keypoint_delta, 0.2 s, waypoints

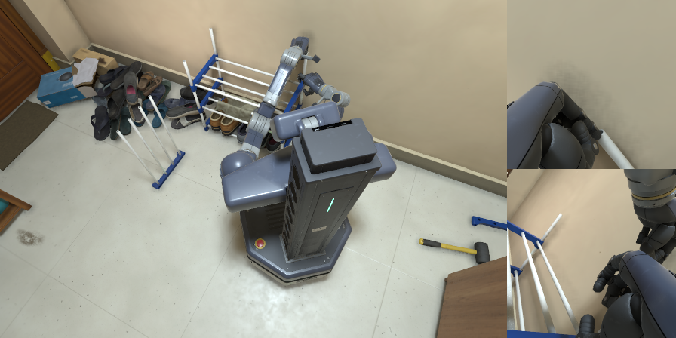R 175 1074 1033, -40 76 51, -46 -65 60, 18, tips 17 24 106, 17 70 107, 6 44 74, -10 40 66, -21 39 60. L 197 985 1161, 24 87 44, -24 49 -84, 0, tips 21 -44 80, 17 -51 125, 6 -44 74, -10 -40 66, -22 -39 60. Base. Camera 1586, -5 88 48, 100 5 0

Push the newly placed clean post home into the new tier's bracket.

R500502502502503496498497501t500500500i500501500m500500500r500500500l500500500 L503516508494505489494507490t500500500i501506498m500500500r500500500l500500500 B500500500
